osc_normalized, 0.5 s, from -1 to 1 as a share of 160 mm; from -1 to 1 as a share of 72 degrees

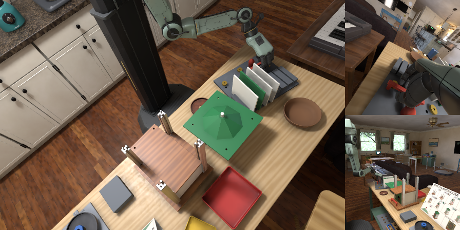R 550 277 50, 11 6 -99, 91 -40 8, 22, tips 20 36 148, 27 77 150, 5 77 150, -16 78 145. Base. Camera 770 -559 915, -43 31 -85, 78 60 -18

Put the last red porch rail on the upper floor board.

[0.000, 0.000, 0.000, 0.000, 0.000, 0.000, 0.87, 0.000, 0.039, 0.000, 0.000, -0.043, 0.000, 0.000, -0.055, 0.000, -0.003, -0.044, 0.000, 0.000, 0.000, 0.000]
